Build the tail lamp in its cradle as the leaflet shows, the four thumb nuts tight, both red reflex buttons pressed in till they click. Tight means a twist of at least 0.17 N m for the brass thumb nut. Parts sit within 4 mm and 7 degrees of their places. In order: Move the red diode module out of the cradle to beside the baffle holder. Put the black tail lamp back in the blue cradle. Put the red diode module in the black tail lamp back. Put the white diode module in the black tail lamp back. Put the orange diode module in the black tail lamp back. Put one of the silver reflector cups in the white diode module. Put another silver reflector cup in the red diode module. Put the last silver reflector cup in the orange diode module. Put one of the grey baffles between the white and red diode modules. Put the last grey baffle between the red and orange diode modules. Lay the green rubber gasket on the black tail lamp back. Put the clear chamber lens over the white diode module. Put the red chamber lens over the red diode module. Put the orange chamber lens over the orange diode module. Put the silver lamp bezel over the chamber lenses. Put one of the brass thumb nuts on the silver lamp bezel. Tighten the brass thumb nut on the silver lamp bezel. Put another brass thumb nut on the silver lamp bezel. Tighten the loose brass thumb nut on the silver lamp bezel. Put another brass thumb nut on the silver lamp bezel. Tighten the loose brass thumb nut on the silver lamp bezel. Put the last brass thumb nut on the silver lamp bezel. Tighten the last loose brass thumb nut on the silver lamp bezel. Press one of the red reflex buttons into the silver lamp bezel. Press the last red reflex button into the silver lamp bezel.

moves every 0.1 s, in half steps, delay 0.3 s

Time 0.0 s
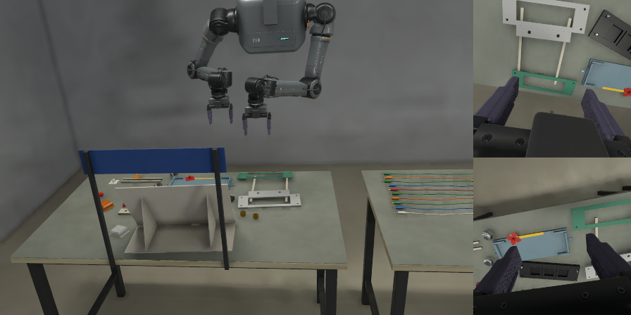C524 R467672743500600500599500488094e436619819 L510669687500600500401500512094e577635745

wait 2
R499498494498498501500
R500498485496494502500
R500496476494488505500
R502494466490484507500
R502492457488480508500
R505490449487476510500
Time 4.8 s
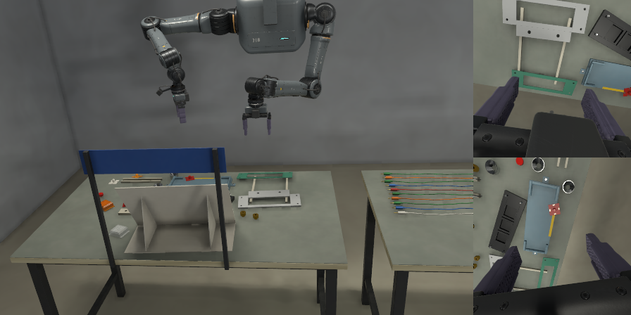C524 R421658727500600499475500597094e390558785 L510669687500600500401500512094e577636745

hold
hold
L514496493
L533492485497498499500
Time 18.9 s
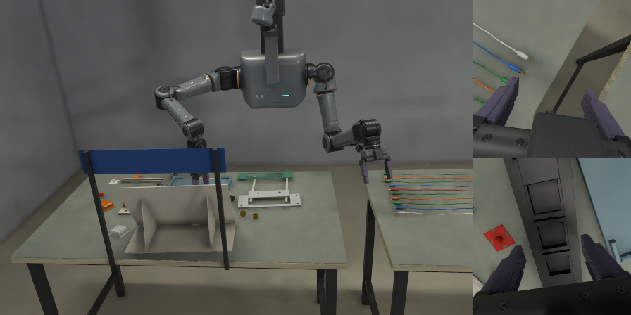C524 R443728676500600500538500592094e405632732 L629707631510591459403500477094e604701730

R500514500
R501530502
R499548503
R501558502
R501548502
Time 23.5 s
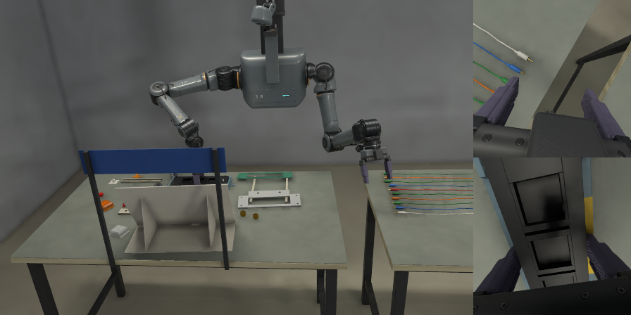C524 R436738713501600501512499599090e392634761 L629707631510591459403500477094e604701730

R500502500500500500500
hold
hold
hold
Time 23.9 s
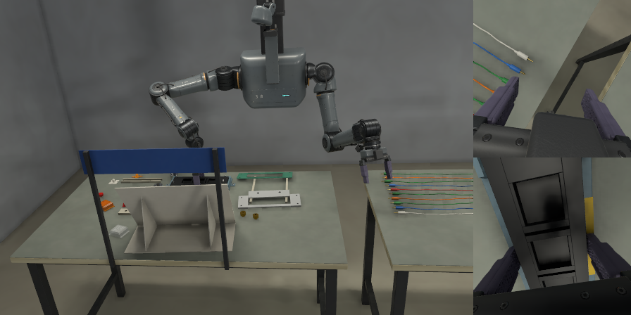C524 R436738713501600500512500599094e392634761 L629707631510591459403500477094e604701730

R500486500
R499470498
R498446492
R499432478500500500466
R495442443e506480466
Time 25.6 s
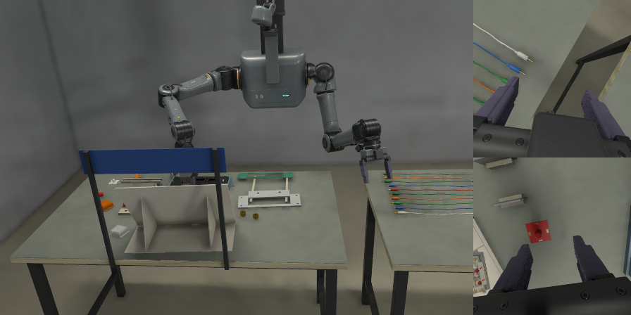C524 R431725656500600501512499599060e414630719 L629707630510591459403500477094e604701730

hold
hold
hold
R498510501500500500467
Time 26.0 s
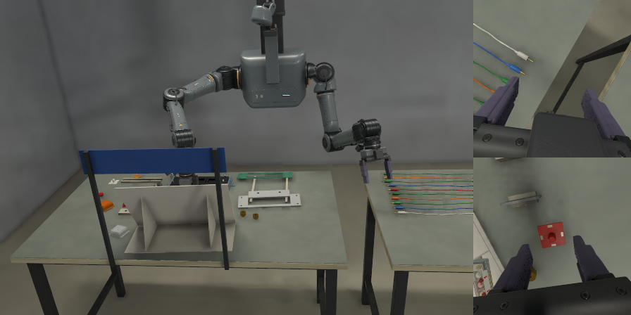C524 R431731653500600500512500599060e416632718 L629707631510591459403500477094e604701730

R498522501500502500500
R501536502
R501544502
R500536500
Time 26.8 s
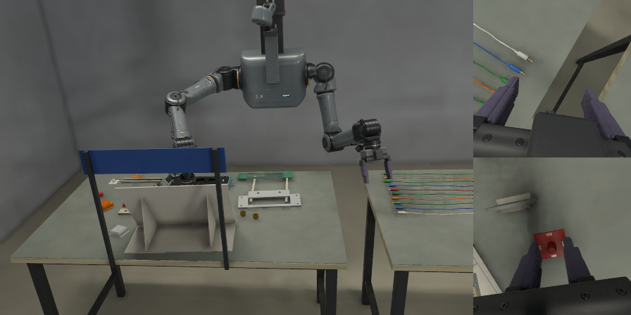C524 R431740653500600500513500599027e419637717 L629707631510591459403500477094e604701730

R501500502500500500480
hold
hold
hold
hold
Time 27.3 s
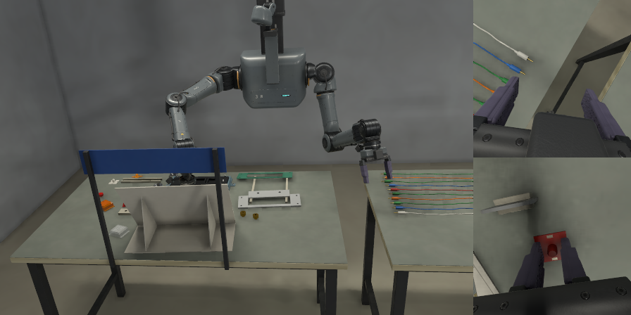C524 R431741653500600500513500599027e419637717 L629707631510591459403500477094e604701730

hold
hold
hold
R500486500
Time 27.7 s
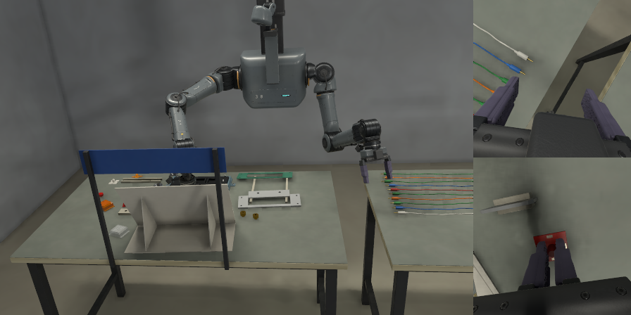C524 R431741653500600500513500599013e419637717 L629707631510591459403500477094e604701730

R500466500
R498438505500496500500
R500420515500488500500
R501426546503466501500
R502446576505444502500e459446544 Le500500500
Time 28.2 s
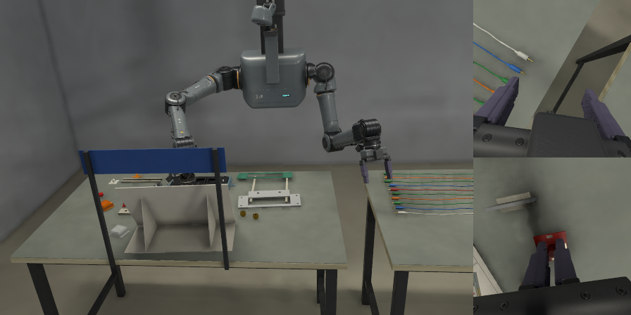C524 R431736653500600500512500599013e416633718 L629707631510591459403500477094e604701730

R504474593508432503500e459450545
R506494599510428502500e464470546
R506502599509428500500
R505500597509428500500
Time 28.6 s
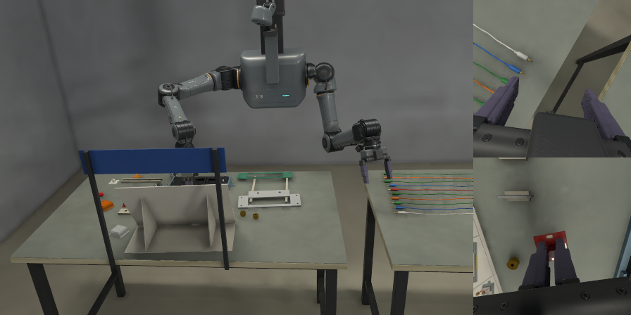C524 R431721665498600502481498598013e407623728 L629707631510591459403500477094e604701730

R504500599509428500500
R504500599511428499500
R504500599512430497500
R505504595512432497500
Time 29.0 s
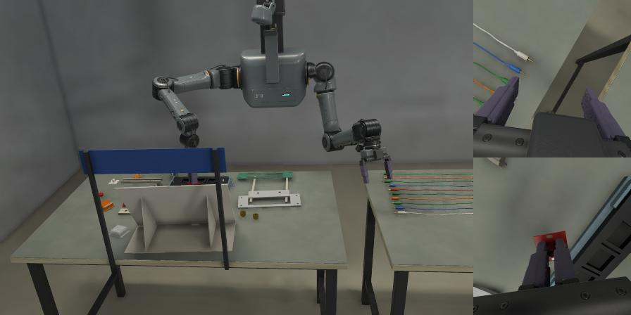C524 R433721687495600506432492572013e400621739 L629707631510591459403500477094e604701730

R504524580510442498500
R504542560508456498500
R502542532504476498500
R500534509500492500500
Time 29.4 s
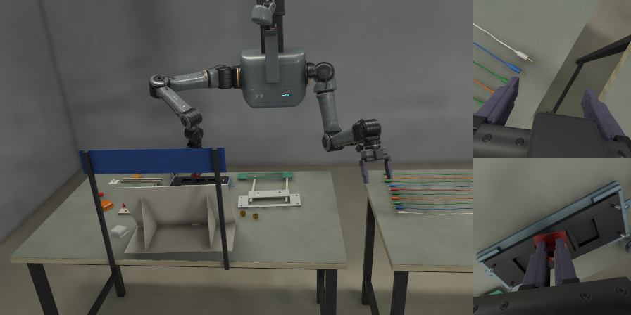C524 R434722708492599510404489527013e395623750 L629707631510591459403500477094e604701730

R500518500
R500504500500500500500
R500500500
hold
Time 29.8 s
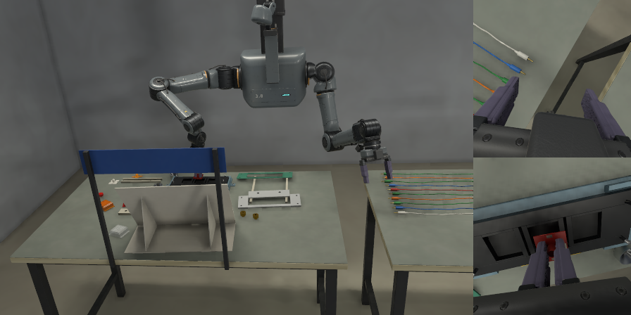C524 R434731715491599512401489511013e395625749 L629707631510591459403500477094e604701730

hold
R503504496
R505508496
R505508496
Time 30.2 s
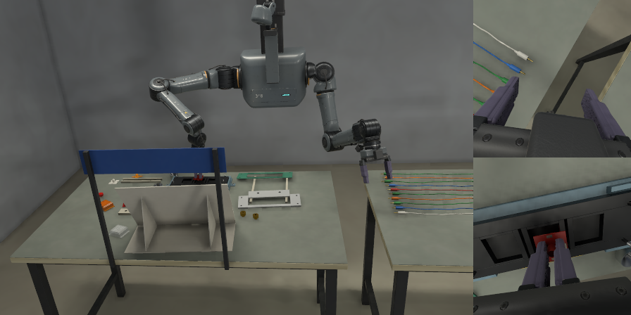C524 R434731715491599512401490511013e395625749 L629707631510591459403500477094e604701730

R504508494
R504508494
R504508494
R503510496496500497500
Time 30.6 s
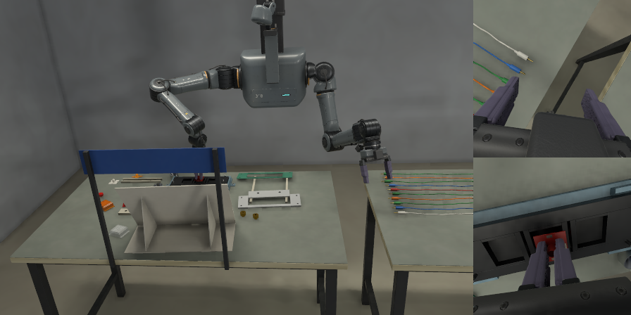C524 R435732714491599512401490511013e396626747 L629707631510591459403500477094e604701730

R502510499492500493500
R501508502487500491500
R499508503484500490500
R498508501486500489500
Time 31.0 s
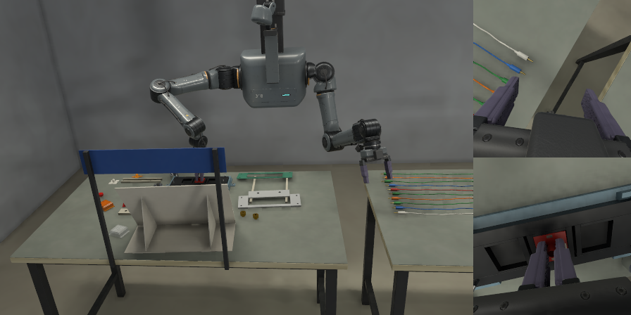C524 R436734712492599510401491511013e395627749 L629707630510591459403500477094e604701730

R498508501
R499508503
R500504500
hold
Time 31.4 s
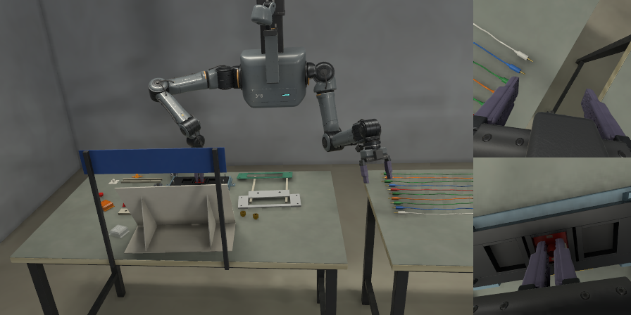C524 R436736713500600500401500512013e393628758 L629707631510591459403500477094e604701730

hold
R500500500500500500514
R500500500500500500508
hold
hold
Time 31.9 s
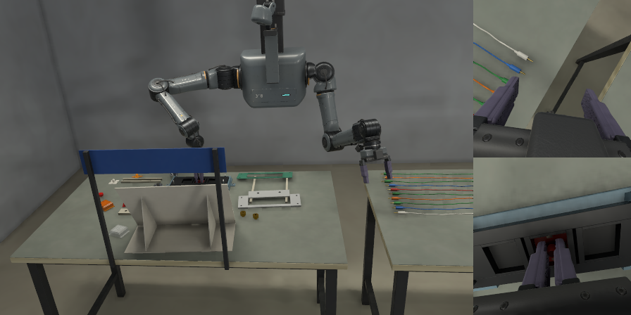C524 R436737713500600500401500512013e393628758 L629707631510591459403500477094e604701730

R500496500
R500482500
R494460501
R476436505
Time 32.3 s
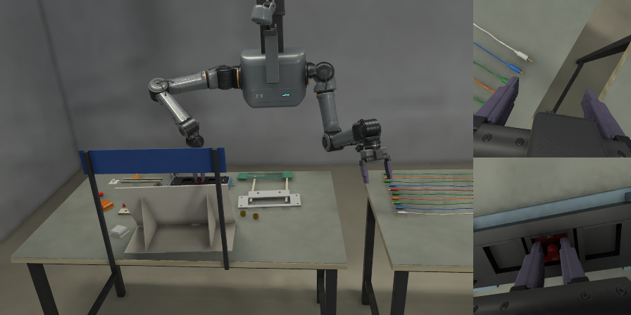C524 R436737713500600500401500512023e393628758 L629707631510591459403500477094e604701730

R448428511502500499539
R409456518
R381486525
R370498528e499514589
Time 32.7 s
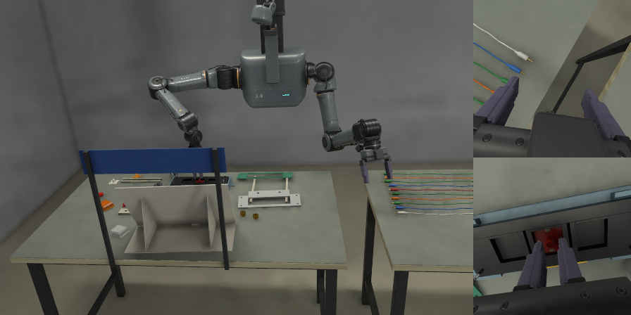C524 R432726714500600500401500512021e391625768 L629707630510591459403500477094e604701730

R370500528e505514573
R370500528e506512555
R370500525e505508535
R371500527
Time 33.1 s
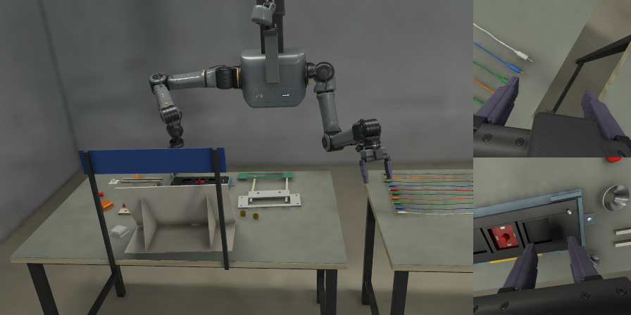C524 R406722719501600500401501512059e390628787 L629707631510591459403500477094e604702729

R370500528499502503500
R371502527
R370502525
R370500523
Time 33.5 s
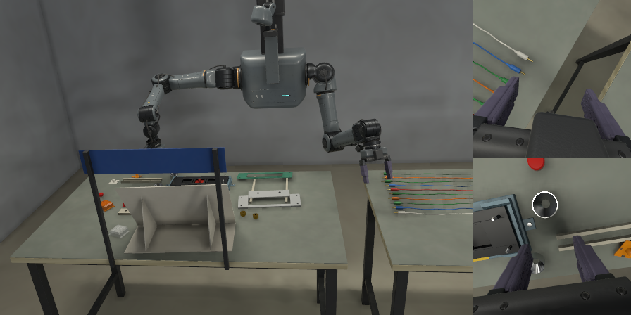C524 R377722726501600500401501512060e391629792 L629707631510591459403500477094e604701730

R374500523
R385500523
R393502521501500502500
R409510518e507512397
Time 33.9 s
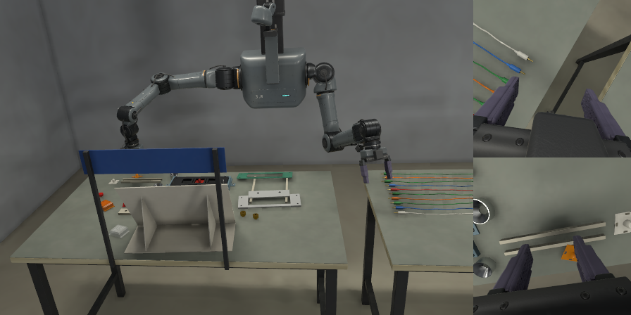C524 R348722732501600500401501513060e390627784 L629707631510591459403500477094e604701730

R425520511501502502500e519530394
R435526508e527560401
R460530503501498502500e523564441
R487534500
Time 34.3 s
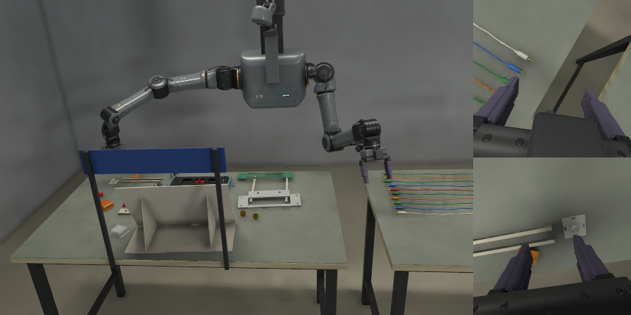C524 R326724737501600500401501513060e392631762 L629707631510591459403500477094e604701730

R498528501
hold
hold
R499500498
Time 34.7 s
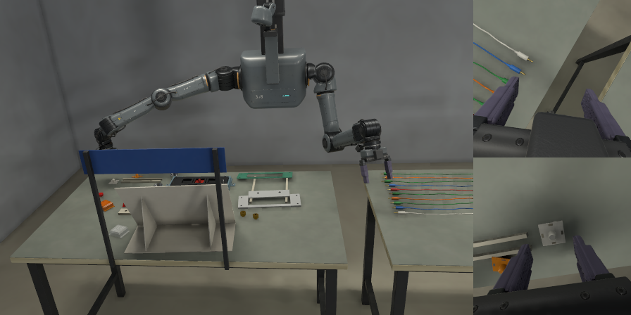C524 R319730738500600500401500513060e395640755 L629707631510591459403500477094e604702729

hold
R500502500500500500467
R500510500
R500520500
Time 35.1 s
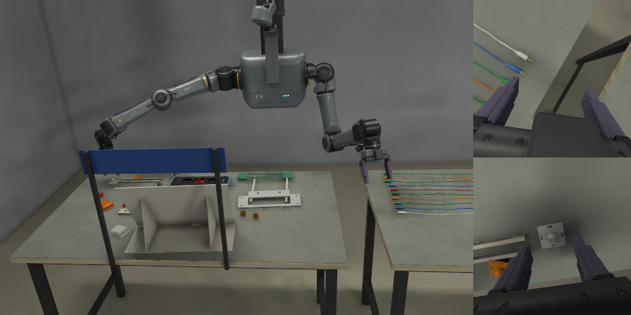C524 R319731738500600500401500513060e395640755 L629707631510591459403500477094e604702729

R500532500
R500542500
R500538500
R500526500
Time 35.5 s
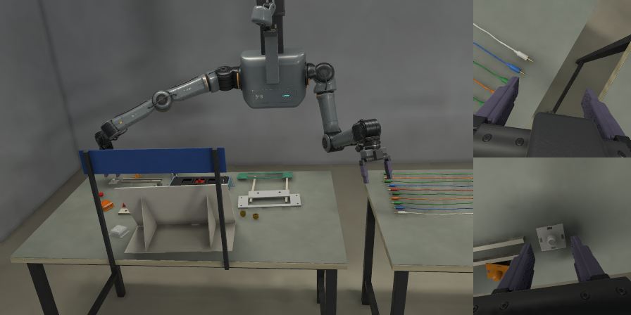C524 R319735738500600500401500513039e396644754 L629707631510591459403500477094e604702729

R500512500
hold
hold
R500500500500502500480
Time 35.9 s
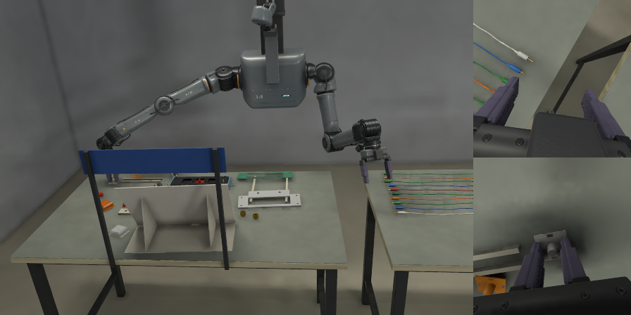C524 R320741738500600500401500513027e397648755 L629707631510591459403500477094e604702729

R500500500
hold
hold
hold
hold
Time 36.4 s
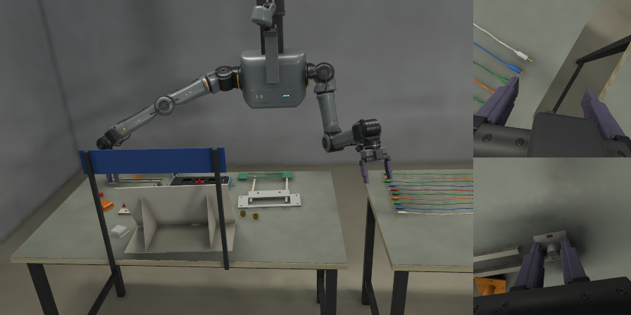C524 R320741738500600500401500514016e397648755 L629707631510591459403500477094e604702729

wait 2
R500486500
R499468498
R501440497
R512424497e485434509
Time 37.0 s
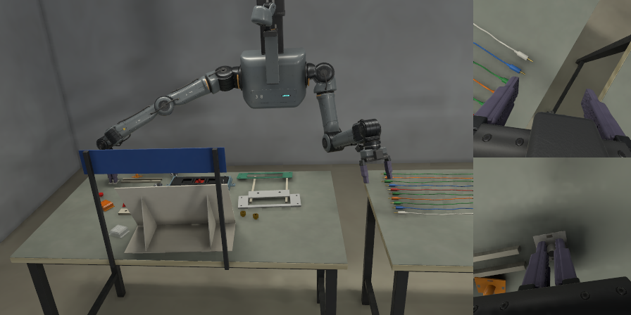C524 R320740738500600500401500514013e397647755 L629707631510591459403500477094e604702729

R533438496502500499500e477426541
R557462493e473438579
R564470490504498498500e482460588
R570474485503498501500e488476587 Le501500502
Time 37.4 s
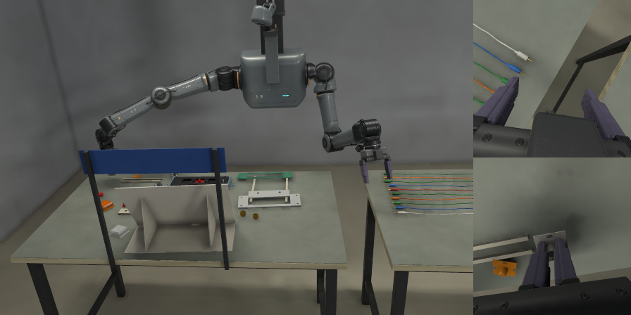C524 R322726737499600500401499514013e393634759 L629707630510591459403500477094e604702729

R589488478504500503500
R601494479504500503500
R612500476503500501500
R617500476504500503500
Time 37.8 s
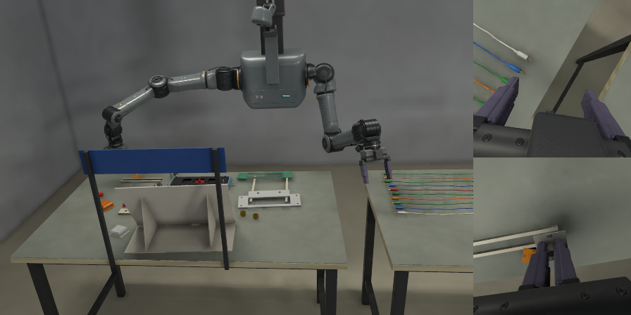C524 R339721734498600503401498513013e390627779 L629707630510591459403500477094e604701729

R619500475504500503500
R621500475504500500500
R619502475504500500500
R621502475505500502500
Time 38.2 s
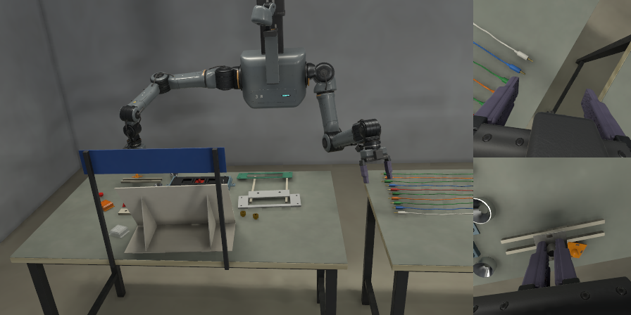C524 R364721728495600505401494512013e390626788 L629707631510591459403500477094e604701730

R619500475
R618500474504500503500
R619500475505500502500
R611508477505500502500e501502427
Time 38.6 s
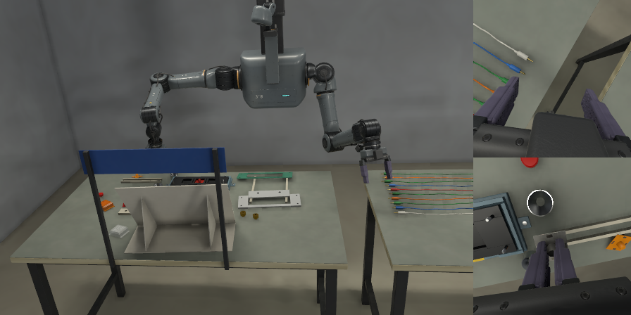C524 R390721722493599508401492512013e390626784 L629707631510591459403500477094e604701730

R590528480e506504427
R562544486e508508441
R531542496502500499500e505508464
R508530498
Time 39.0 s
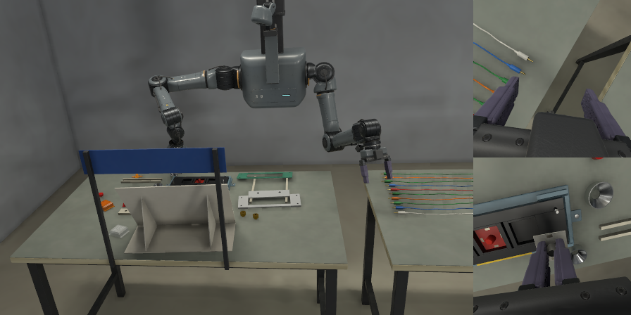C524 R414724717491599511401490512013e391627769 L629707630510591459403500477094e604701730

R499514498
hold
hold
hold
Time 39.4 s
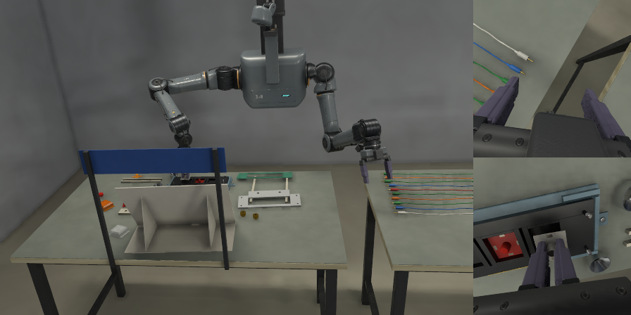C524 R418731716491599512401490512013e391629763 L629707631510591459403500477094e604702730

R501504497
R502508495
R504510494
R504510494
R505508496
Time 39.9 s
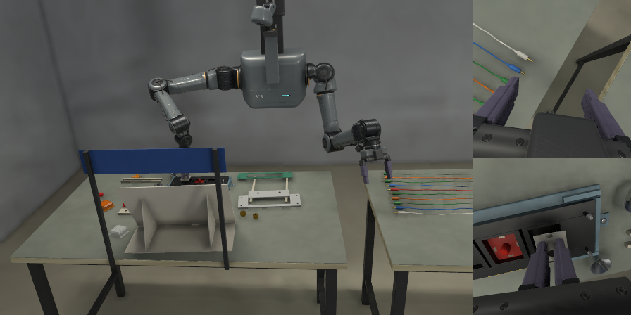C524 R418732716491599512401490512013e392629762 L629707631510591459403500477094e604701730

R505508496
R503508496496500497500
R501508497490500493500
R498508501487500491500
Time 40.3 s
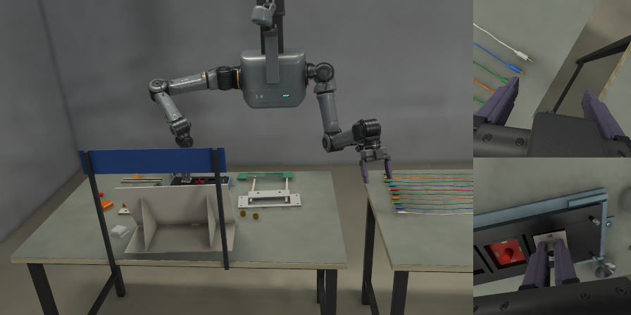C524 R419734715491599512401490512013e392630760 L629707631510591459403500477094e604701730

R499508503484500490500
R498508501486500489500
R498508501
R499508503
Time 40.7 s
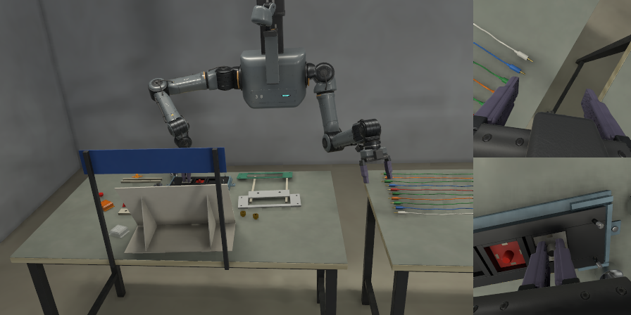C524 R419736715497600503401497512013e391630768 L629707631510591459403500477094e604702730

hold
hold
hold
R500502500500500500514
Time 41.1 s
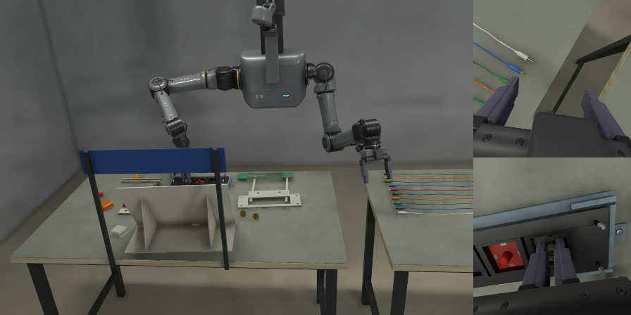C524 R419737715500600500401500512013e390630771 L629707631510591459403500477094e604701730

R500502500500500500508
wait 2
R500494500
R500482500
R496464502
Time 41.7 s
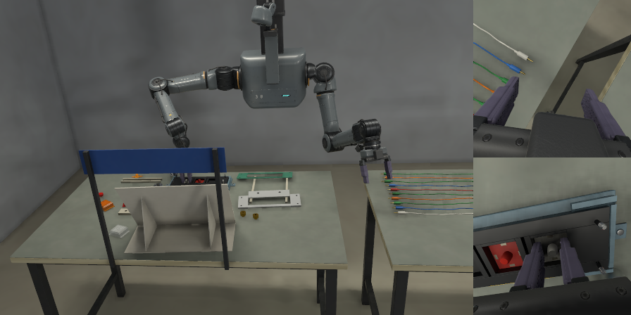C524 R419737715500600500401500512021e390630771 L629707631510591459403500477094e604702730

R486440507500502500500
R463432515498506501539
R429454533495512503500
R405478547492518502500
